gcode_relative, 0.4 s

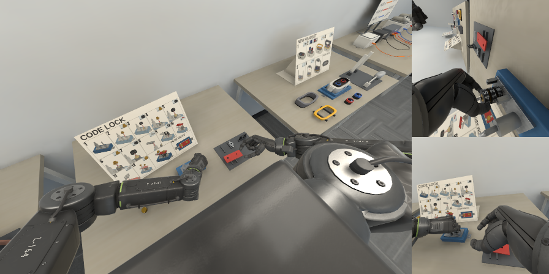R 266 -304 193, 13 76 -64, 99 -17 0, 13, tips 13 22 104, 13 58 105, 6 37 63, -9 34 56, -18 33 50. L 382 -143 79, 72 9 -69, -10 99 2, 14, tips 13 -20 104, 12 -58 105, 5 -37 53, -9 -36 47, -18 -35 43. Base. Camera 113 -40 688, 48 -29 -83, -52 -86 0

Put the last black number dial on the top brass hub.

T1 G91 G1 X0.0 Y0.0 Z0.0 A0.0 B0.0 C0.0 S13.2
T2 G91 G1 X0.0 Y0.0 Z0.0 A0.0 B0.0 C0.0 S20.7
T2 M100 (thumb) -1.0 16.3 2.7
T2 M100 (index) -2.4 -16.4 2.7
